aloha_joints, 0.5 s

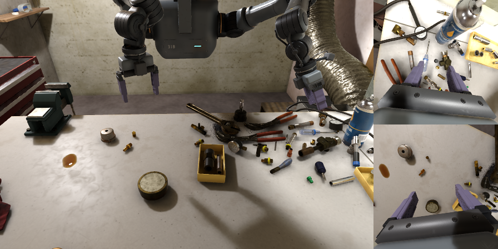R joints 128 0 -144 57 -67 60 111, 626 -139 216, 0 0 -100, -49 87 0, 94. L joints 127 43 -134 87 -81 -1 38, 575 467 144, 20 43 -88, 98 -2 21, 58. Torso joints 683. Base. Camera 1324 24 555, -83 -2 -55, -1 100 -2
[2.222, 0.744, -2.342, 1.513, -1.410, -0.010, 0.656, 0.62, 2.231, -0.006, -2.512, 0.990, -1.168, 1.045, 1.942, 1.00, 0.683, 0.000, 0.000, 0.000]

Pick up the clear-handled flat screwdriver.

[2.139, 0.678, -2.369, 1.426, -1.431, 0.031, 0.602, 0.48, 2.234, -0.006, -2.518, 0.995, -1.156, 1.048, 1.568, 1.00, 0.682, 0.000, 0.000, 0.000]
